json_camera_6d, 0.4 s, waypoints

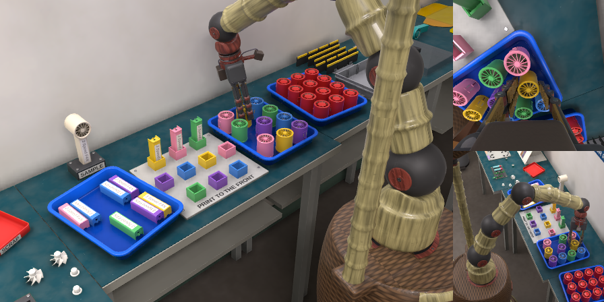R 50 -124 1566, 21 77 60, -23 -56 80, 47. Base. Camera 1660, -1 -82 -58
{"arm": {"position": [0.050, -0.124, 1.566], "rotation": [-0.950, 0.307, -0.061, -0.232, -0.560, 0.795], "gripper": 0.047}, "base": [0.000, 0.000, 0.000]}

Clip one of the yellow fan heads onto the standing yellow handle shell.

{"arm": {"position": [0.037, -0.163, 1.524], "rotation": [-0.968, 0.252, -0.013, -0.178, -0.646, 0.743], "gripper": 0.037}, "base": [0.000, 0.000, 0.000]}
